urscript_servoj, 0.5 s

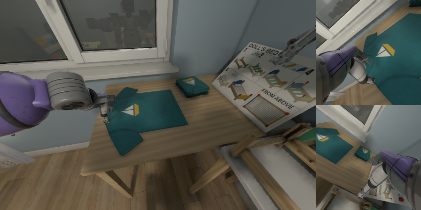R joints 79 130 -21 122 122 -62 13, 357 -387 1088, 0 0 -100, 100 0 0, 96, tips 15 -12 123, 21 106 124, 4 106 125, -13 107 122. L joints 126 48 -95 120 53 -76 78, 537 125 853, 0 0 -100, -100 0 0, 50, tips 15 -15 124, 21 -79 126, 4 -79 125, -12 -80 122. Torso joints 299. Base. Head -12 42. Camera 201 -17 1186, 72 -15 -67, -20 -98 0
servoj([1.3814, 2.2691, -0.3706, 2.1212, 2.1226, -1.0892, 0.2295]) # right
rq_move(0) # right
set_thumb([0.015, -0.012, 0.123]) # right
set_index([0.021, 0.106, 0.124]) # right
set_middle([0.004, 0.106, 0.125]) # right
set_ring([-0.013, 0.107, 0.122]) # right
servoj([2.2011, 0.8382, -1.6614, 2.0999, 0.9198, -1.3294, 1.3631]) # left
rq_move(123) # left
set_thumb([0.015, -0.015, 0.124]) # left
set_index([0.021, -0.079, 0.126]) # left
set_middle([0.004, -0.079, 0.125]) # left
set_ring([-0.012, -0.080, 0.122]) # left
set_torso([0.299])
set_base([0.000, 0.000, 0.0000])
set_head([-0.2011, 0.7404])

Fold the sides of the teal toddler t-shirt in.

servoj([1.5174, 2.0977, -0.5775, 2.1208, 1.9710, -1.0948, 0.3768]) # right
servoj([2.2020, 0.8378, -1.6610, 2.0994, 0.9211, -1.3299, 1.3625]) # left
